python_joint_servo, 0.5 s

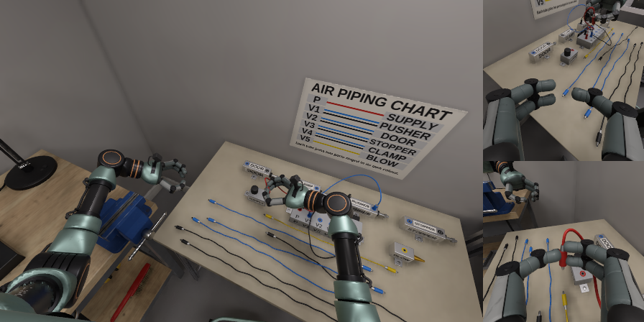R joints 3 -2 95 62 -67 19, 541 -35 173, 44 82 -36, 88 -48 0, 3, tips 0 -11 128, 12 8 130, -12 10 130. L joints 19 28 72 85 -85 6, 556 251 166, 23 -83 -51, -96 -27 0, 21, tips 0 20 130, 12 -18 131, -12 -18 130. Torso joints 810. Base. Camera 131 8 769, 66 6 -75, 10 -100 0
right.servo_j([0.057, -0.030, 1.660, 1.074, -1.174, 0.331])
right.gripper.move(0.003)
right.move_thumb(0.000, -0.011, 0.128)
right.move_index(0.012, 0.008, 0.130)
right.move_middle(-0.012, 0.010, 0.130)
left.servo_j([0.327, 0.481, 1.252, 1.488, -1.485, 0.097])
left.gripper.move(0.021)
left.move_thumb(0.000, 0.020, 0.130)
left.move_index(0.012, -0.018, 0.131)
left.move_middle(-0.012, -0.018, 0.130)
torso.move(0.810)
base.move(0.000, 0.000, 0.000)

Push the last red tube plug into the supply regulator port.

right.servo_j([0.136, -0.082, 1.228, 1.392, -0.791, -0.085])
right.gripper.move(0.000)
right.move_thumb(0.000, 0.004, 0.118)
right.move_index(0.012, -0.004, 0.122)
right.move_middle(-0.012, -0.005, 0.121)
left.servo_j([0.324, 0.486, 1.269, 1.491, -1.487, 0.111])
left.move_middle(-0.012, -0.018, 0.131)
